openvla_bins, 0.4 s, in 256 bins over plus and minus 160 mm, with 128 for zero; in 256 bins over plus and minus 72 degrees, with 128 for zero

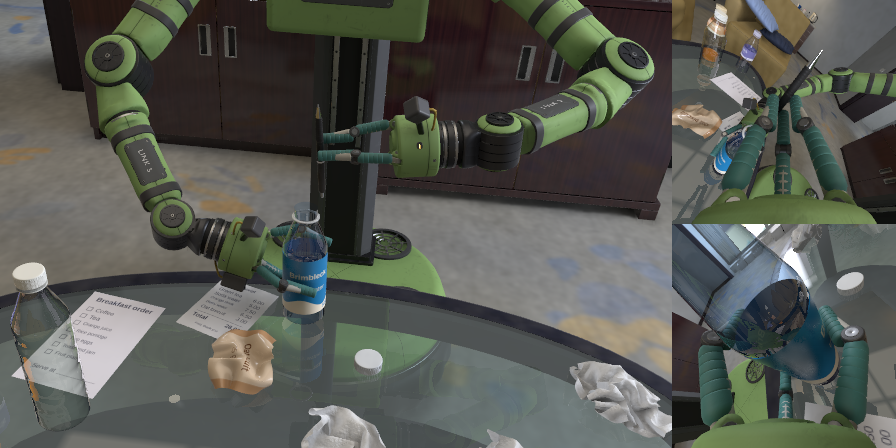R -28 74 990, 95 32 6, -12 53 -84, 85. L -13 -99 866, -100 5 -2, -5 -99 -11, 16. Camera 666, 5 -84 -54

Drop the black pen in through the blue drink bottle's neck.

128 128 128 128 128 128 198 120 126 130 125 126 130 0
